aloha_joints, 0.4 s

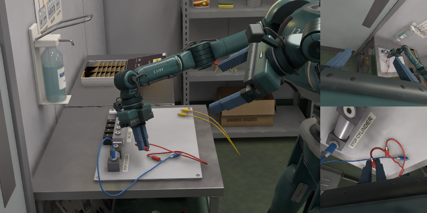R joints 68 10 -69 51 -97 88 76, 546 -35 74, -20 29 -94, -64 -76 -10, 11. L joints 3 72 50 106 -75 90 10, 393 444 446, 73 -44 -53, -28 -89 37, 110. Torso joints 466. Base. Camera 554 1345 795, -4 -92 -39, -100 6 -3
[0.061, 1.257, 0.870, 1.855, -1.312, 1.571, 0.182, 1.00, 1.187, 0.168, -1.198, 0.890, -1.696, 1.543, 1.324, 0.10, 0.466, 0.000, 0.000, 0.000]

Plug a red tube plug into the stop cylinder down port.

[0.061, 1.257, 0.870, 1.855, -1.312, 1.571, 0.182, 1.00, 1.177, 0.392, -1.127, 1.225, -1.719, 1.390, 1.085, 0.00, 0.467, 0.000, 0.000, 0.000]
